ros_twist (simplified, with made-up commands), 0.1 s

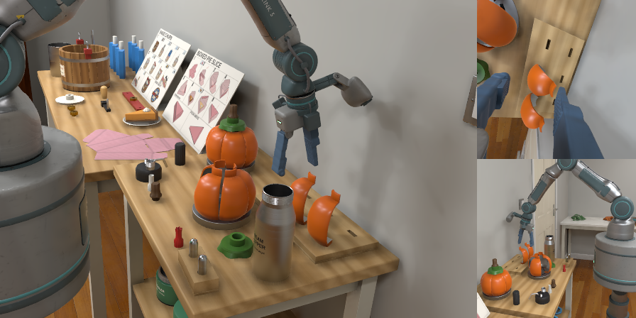R 680 17 173, 28 3 -96, 96 6 28, 75. Base. Camera 129 -902 622, 34 85 -40, 93 -35 5

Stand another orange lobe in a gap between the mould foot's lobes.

twist: {linear: {x: 0.006, y: -0.008, z: 0.005}, angular: {x: 0.00, y: 0.00, z: 0.00}}
gripper: {position: 0.075}
cmd_vel: {linear: {x: 0.000, y: 0.000}, angular: {z: 0.00}}
